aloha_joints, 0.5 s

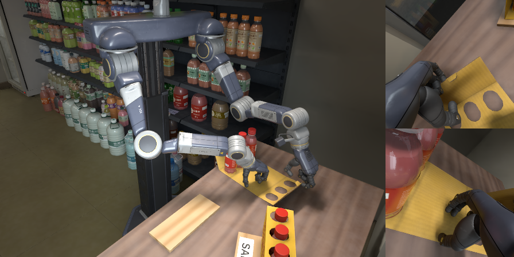R joints 1 43 -66 61 60 -51 -37, 457 127 16, 0 0 -100, 17 99 0, 44, tips 15 18 124, 24 77 125, 6 76 125, -10 40 66, -21 39 59. L joints 12 42 -26 64 12 -80 12, 603 181 86, -25 0 -97, -97 -1 25, 23, tips 16 -21 107, 16 -75 108, 6 -43 74, -10 -40 66, -22 -39 60. Torso joints 629. Base. Camera 971 -605 735, -68 55 -48, 63 78 1
[0.211, 0.726, -0.448, 1.120, 0.213, -1.398, 0.206, 0.24, 0.016, -0.021, 0.107, 0.016, -0.075, 0.108, 0.006, -0.043, 0.074, -0.010, -0.040, 0.066, -0.022, -0.039, 0.060, 0.023, 0.743, -1.151, 1.065, 1.040, -0.898, -0.642, 0.46, 0.015, 0.018, 0.124, 0.024, 0.077, 0.125, 0.006, 0.076, 0.125, -0.010, 0.040, 0.066, -0.021, 0.039, 0.059, 0.629, 0.000, 0.000, 0.000]

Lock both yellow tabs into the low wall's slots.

[0.213, 0.721, -0.447, 1.132, 0.214, -1.411, 0.205, 0.19, 0.017, -0.026, 0.107, 0.017, -0.072, 0.107, 0.006, -0.044, 0.075, -0.010, -0.041, 0.066, -0.021, -0.039, 0.060, 0.025, 0.731, -1.153, 1.051, 1.046, -0.890, -0.660, 0.52, 0.016, 0.013, 0.125, 0.024, 0.076, 0.126, 0.006, 0.078, 0.126, -0.010, 0.040, 0.066, -0.021, 0.039, 0.059, 0.629, 0.000, 0.000, 0.000]
